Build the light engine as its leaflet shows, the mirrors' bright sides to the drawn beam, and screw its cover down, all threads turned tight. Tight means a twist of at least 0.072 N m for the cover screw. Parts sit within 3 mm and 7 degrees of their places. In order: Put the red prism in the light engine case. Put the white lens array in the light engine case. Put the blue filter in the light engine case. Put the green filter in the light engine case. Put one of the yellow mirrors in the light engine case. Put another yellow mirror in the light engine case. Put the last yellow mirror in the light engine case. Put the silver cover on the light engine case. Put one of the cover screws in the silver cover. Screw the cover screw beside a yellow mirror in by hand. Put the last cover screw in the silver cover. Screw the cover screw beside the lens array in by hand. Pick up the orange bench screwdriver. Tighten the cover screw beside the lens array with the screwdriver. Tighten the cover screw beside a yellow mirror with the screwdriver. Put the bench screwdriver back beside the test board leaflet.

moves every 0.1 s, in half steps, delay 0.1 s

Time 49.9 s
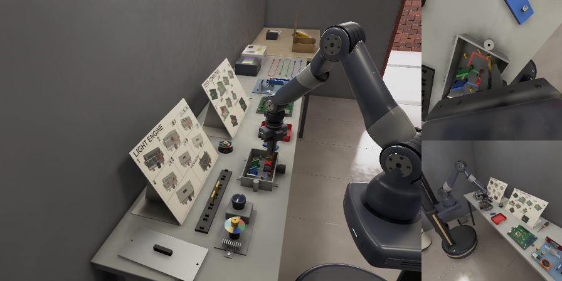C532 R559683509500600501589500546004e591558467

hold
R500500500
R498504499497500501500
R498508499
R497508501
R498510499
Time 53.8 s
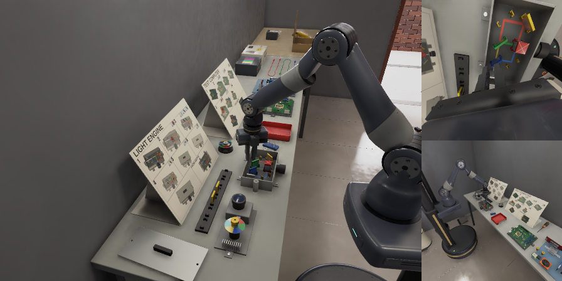C532 R530676486501600500600499508018e579557452

R411498426499536502500
R411498426499536502500
R418500430500534500500
R431502442500530500500
R447504455499522502503
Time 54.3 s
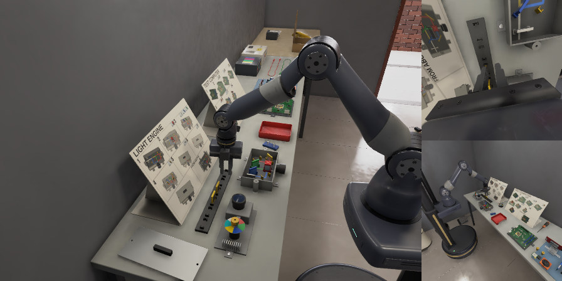C532 R507677466501600500597499476018e567563442

R470508473499514502500
R489512489
R498508499
hold
hold
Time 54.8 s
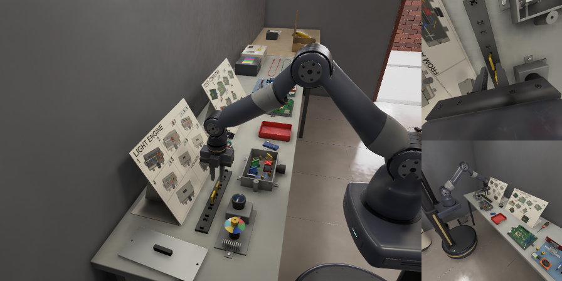C532 R503679463500600500595500470021e564565441

hold
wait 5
R502508501
R504518501
R504528501500502500500
R501532503
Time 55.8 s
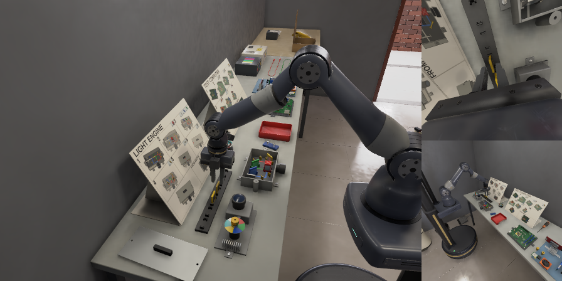C532 R503682463500600500595499470021e563566441

R500530500
R502522501
R502508501
hold
R503498499500500500479
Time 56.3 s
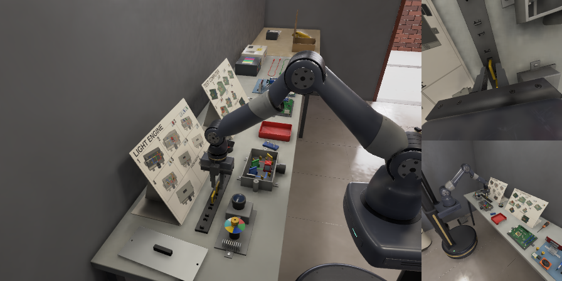C532 R503688463500600500595500470021e561570442

hold
hold
hold
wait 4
R502490501
R502478501
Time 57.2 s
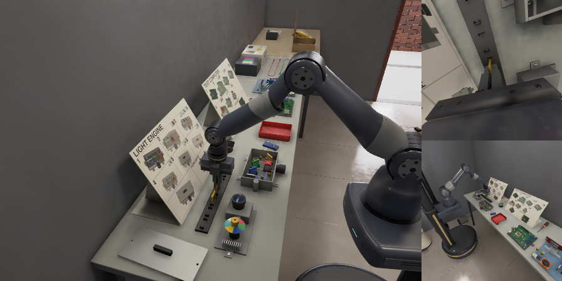C532 R503688463501600500595499470004e561570442

R503460499
R506446500500502500500
R526442510500510500500
R549446522500522500500
R577468533500534500500
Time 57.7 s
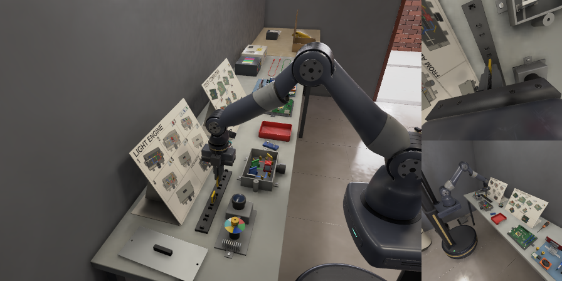C532 R505677464500600500594500466004e566563441

R594490540500542500500
R599500542500546500500
R601500543500546500500
R603500544500546500500
R598500541500544500500
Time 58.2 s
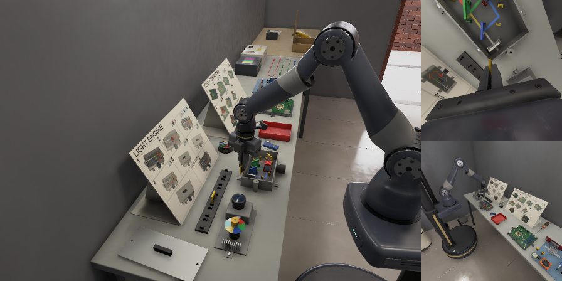C532 R530673475500600500574500433004e580552446

R591508537501542498500
R576520531501536498500
R546536520500520500500
R518546509500508500500
R504540501
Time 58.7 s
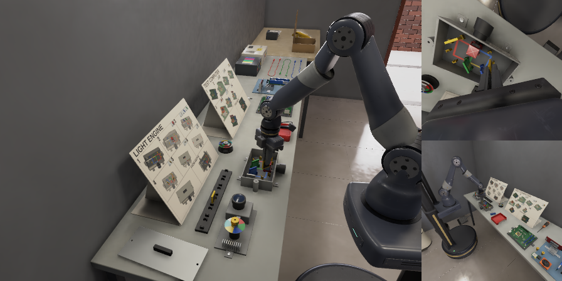C532 R551679484499600499547500412004e588551454

R501524498
R501510498
R500502500
hold
hold
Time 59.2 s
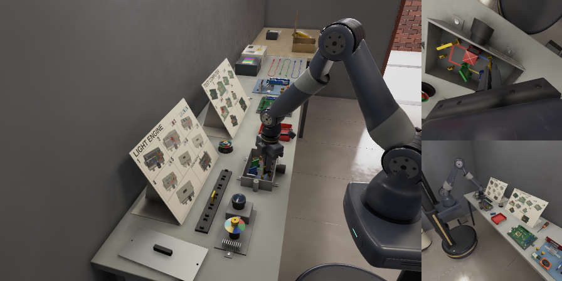C532 R551684485500600500546500411004e586553455

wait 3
R499498497
hold
R500500500
R502500501
hold
R503502499
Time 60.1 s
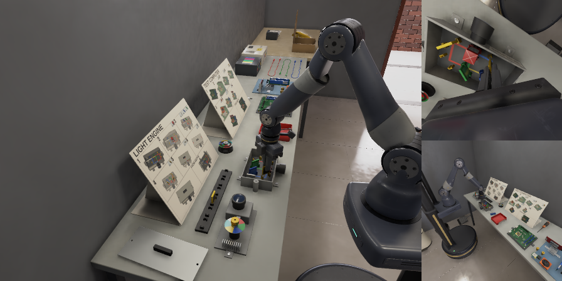C532 R551684484500600500546500411004e586553455

R502506501501500498500
R504508501
R502510501
R503510499
R503510499
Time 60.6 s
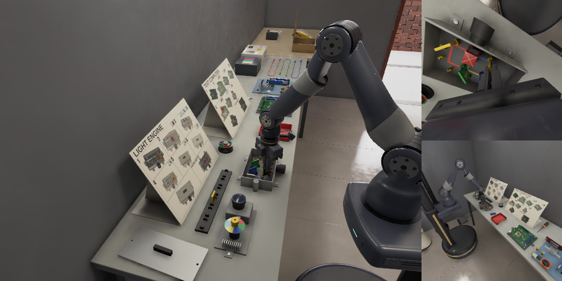C532 R551686485501600500546500411004e585554456

R500510500
R500510500
R501508498
R503508499
R502506501
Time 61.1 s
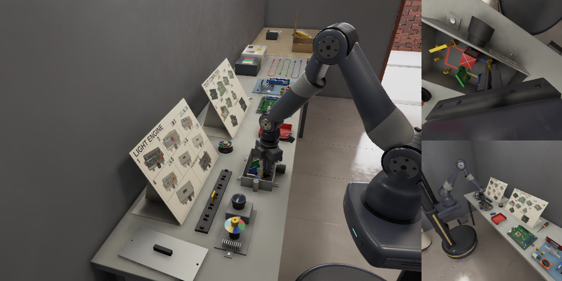C532 R551689484501600500546500411004e583556457

hold
hold
R500500500
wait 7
R500500500500500500510
R500500500500500500509
hold
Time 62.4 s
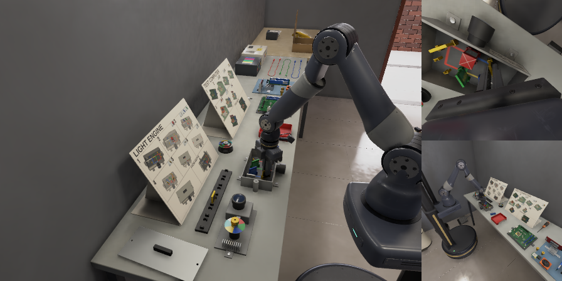C532 R551689485501600500546500411014e583556457

R503498499
hold
R502492501
R500484500
R501466498
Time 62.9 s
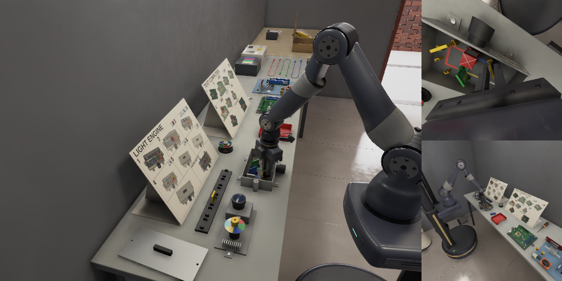C532 R551687485501600500546500411013e584555457

R500450496500498500500
R476448484500488500500
R449456467500478500503
R427476451500468500500
R415490442500462500500
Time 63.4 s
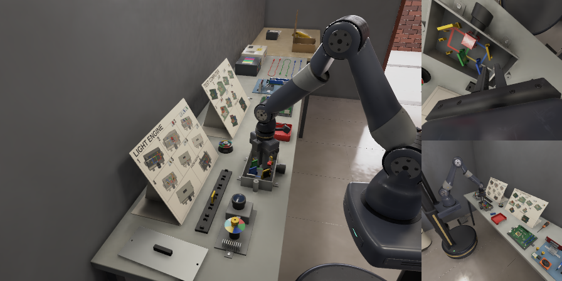C532 R541676478501600500560500420016e584550448

R411498438498462499500
R408500439497462501500
R408500439499460502500
R408498439499460502503
R414498442499462502500
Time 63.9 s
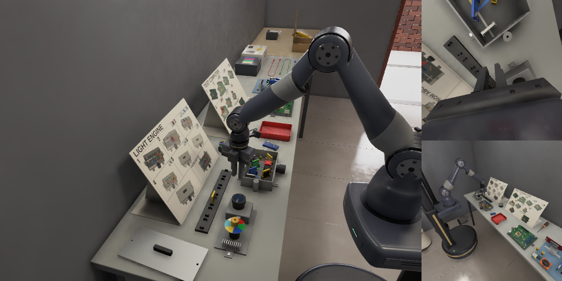C532 R519676463501600500583499444017e574555441

R418498446499464502500
R434500456499470502500
R448504464499478502500
R470510479500488500500
R488514491500494500500
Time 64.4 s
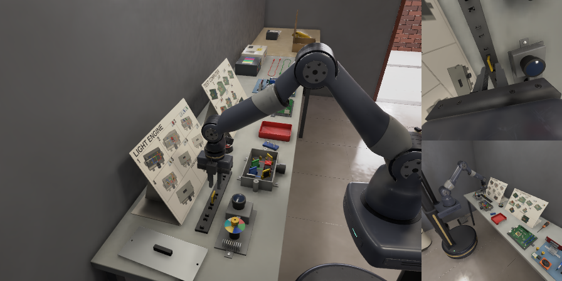C532 R500677450500600500595500469019e564563434

hold
R502500501
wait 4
R504498501
hold
hold
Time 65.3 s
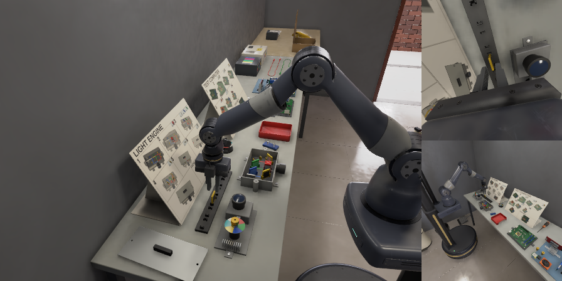C532 R499679450500600500596499470019e562565434

hold
R502508501
R502518501
R499528502
R499534502
R500530500
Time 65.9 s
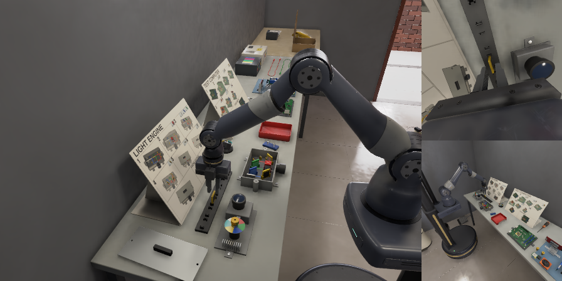C532 R499683450501600500596499470019e561567434

R502520501
R502508501
hold
hold
R502498501499500502481
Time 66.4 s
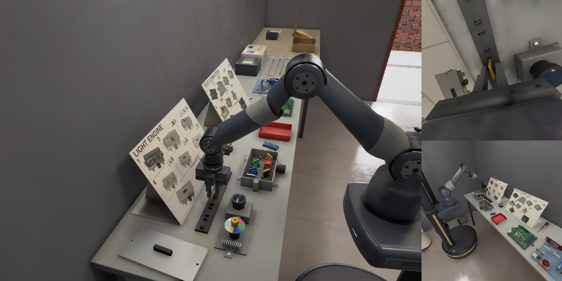C532 R499688450500600500596500470019e559570435

hold
hold
hold
hold
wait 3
R503488499
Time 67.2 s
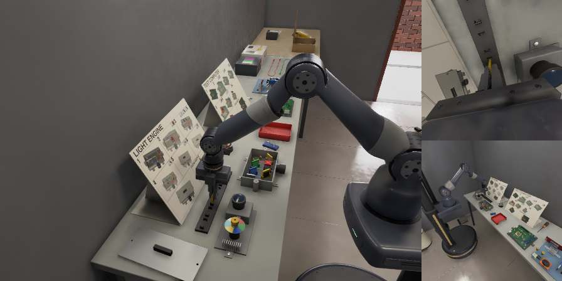C532 R499688450500600499596500470004e559570435

R503474499
R502452501
R505438504500496500500
R522442526501472498500
R542458551501446498500
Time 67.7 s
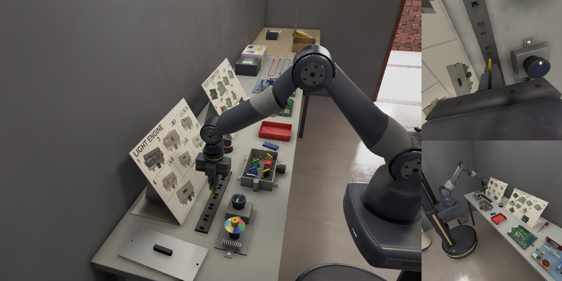C532 R500677451500600500597500474004e563565434

R553478567500430500500
R556490570502424501500
R558498571502422501500
R556500570501424498500
R554498569501424498500
